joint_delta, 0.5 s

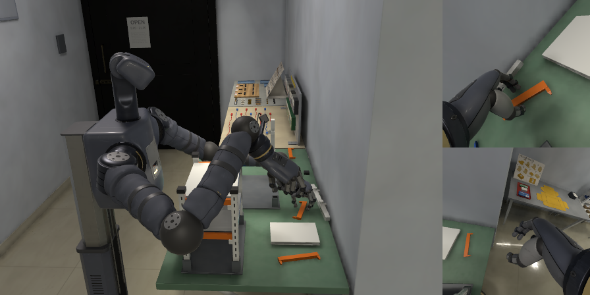R joints 80 52 -52 115 67 -98 77, 532 -210 386, 1 28 -96, 94 -32 -8, 40, tips 15 20 125, 24 74 125, 6 75 125, -10 40 67, -22 39 59. L joints 41 36 -36 62 57 -51 -13, 663 337 29, 0 0 -100, -95 31 0, 39, tips 15 -20 124, 24 -74 126, 6 -74 126, -10 -40 66, -21 -39 59. Torso joints 770. Base. Camera 429 -1212 903, -6 93 -36, 100 5 -4

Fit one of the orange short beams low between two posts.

R500500500500500500500499t499500499i500500500m500500500r500500500l500500501 L496489499474504519482499t500499500i500500500m500500500r500500500l500500500
